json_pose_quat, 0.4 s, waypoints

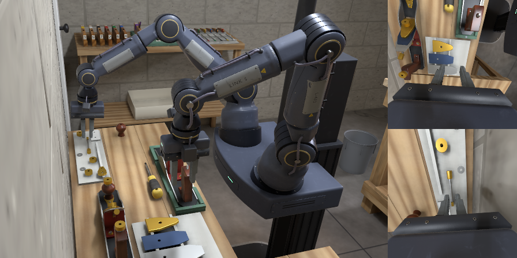R 607 -259 916, 7 0 -100, 100 -2 7, 14. L 402 249 1040, 0 0 -100, -100 0 0, 37. Base. Camera 651 1018 1612, -29 -83 -47, -95 30 6
{"right": {"position": [0.607, -0.259, 0.916], "rotation": [0.022, 0.714, 0.699, 0.026], "gripper": 0.014}, "left": {"position": [0.402, 0.249, 1.040], "rotation": [0.001, 0.709, -0.706, -0.002], "gripper": 0.037}, "base": [0.000, 0.000, 0.000]}

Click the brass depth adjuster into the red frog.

{"right": {"position": [0.606, -0.259, 0.898], "rotation": [0.022, 0.714, 0.699, 0.025]}}
